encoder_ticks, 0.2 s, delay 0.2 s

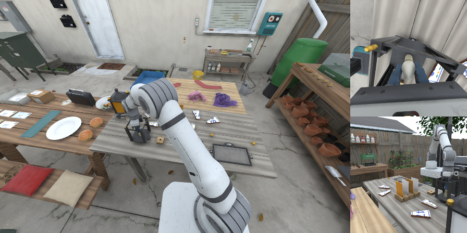R joints -46 46 85 0 49 119, 491 445 112, 0 0 -100, 96 29 0, 33. Torso joints 577. Base. Camera 4 156 760, 69 5 -72, 7 -100 0
1525,2571,3013,2047,2607,3404,33,577,0,0,2048

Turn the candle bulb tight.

1526,2571,3012,2047,2608,3514,48,577,0,0,2048
